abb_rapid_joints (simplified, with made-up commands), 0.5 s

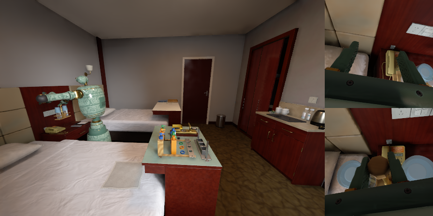R joints 87 21 -92 114 57 -105 -58, 546 -18 998, 81 9 -58, 11 -99 0, 33. L joints 92 63 -85 134 54 -77 -86, 539 215 1080, 85 -16 -50, -18 -98 0, 71. Torso joints 312. Base. Camera -1026 1719 1342, -3 -97 -23, -100 3 -1
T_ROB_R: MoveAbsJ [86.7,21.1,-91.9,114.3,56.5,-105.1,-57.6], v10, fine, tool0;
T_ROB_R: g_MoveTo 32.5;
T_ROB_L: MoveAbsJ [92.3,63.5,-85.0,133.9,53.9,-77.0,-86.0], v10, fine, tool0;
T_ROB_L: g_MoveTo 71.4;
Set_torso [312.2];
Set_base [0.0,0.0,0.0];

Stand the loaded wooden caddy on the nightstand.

T_ROB_R: MoveAbsJ [87.2,21.2,-89.3,118.1,58.5,-111.2,-55.4], v150, fine, tool0;
T_ROB_R: g_MoveTo 20.7;
T_ROB_L: MoveAbsJ [90.8,64.8,-79.9,137.7,55.2,-80.7,-85.2], v150, fine, tool0;
Set_torso [262.1];
Set_base [0.1,-0.1,0.0];
